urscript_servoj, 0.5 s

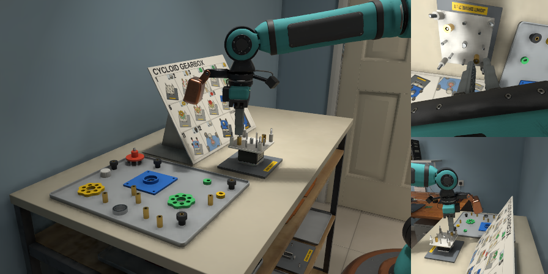R joints -37 -2 102 0 80 6, 521 340 113, 0 -1 -100, -51 86 0, 16. Base. Camera -6 1088 399, 62 -72 -32, -76 -65 0
servoj([-0.6391, -0.0390, 1.7779, -0.0056, 1.4027, 0.1049])
rq_move(219)
set_base([0.000, 0.000, 0.0000])

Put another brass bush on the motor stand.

servoj([-0.8146, 0.0263, 1.6682, -0.0057, 1.4484, 0.2796])
rq_move(212)
